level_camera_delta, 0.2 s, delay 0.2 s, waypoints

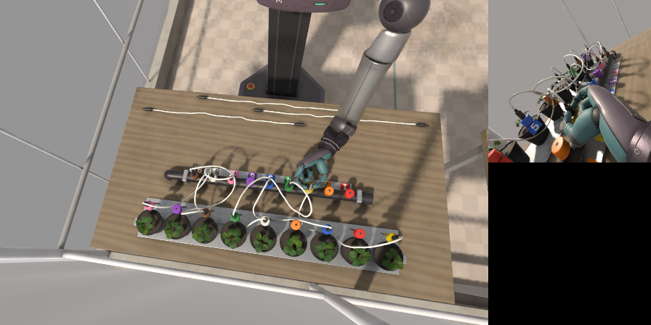R 144 843 185, -1 23 -97, -99 -12 -2, 1, tips 24 39 104, 18 66 107, 7 45 63, -10 43 55, -22 42 50. Base. Camera 909, -7 95 32, 100 7 0

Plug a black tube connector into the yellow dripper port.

R500500500500501500507t496492502i500498500m500499507r500496504l500499503 B500500500
